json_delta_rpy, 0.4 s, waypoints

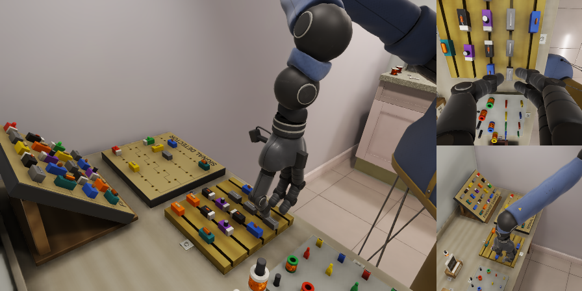R 562 159 856, 1 0 -100, -71 -70 -1, 21, tips 0 -22 176, 15 21 178, -15 21 178. Base. Camera 666 664 1261, 4 -88 -47, -99 -8 7

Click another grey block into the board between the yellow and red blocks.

{"arm": {"position": {"x": -2.1, "y": 1.5, "z": -2.8}, "rotation": {"roll": 0.3, "pitch": 0.3, "yaw": -0.3}, "grip": 0.14, "thumb": {"thumb_x": 0.0, "thumb_y": 0.2, "thumb_z": -0.2}, "index": {"index_x": 0.0, "index_y": 0.3, "index_z": 0.1}, "middle": {"middle_x": 0.0, "middle_y": -0.5, "middle_z": -0.1}}}
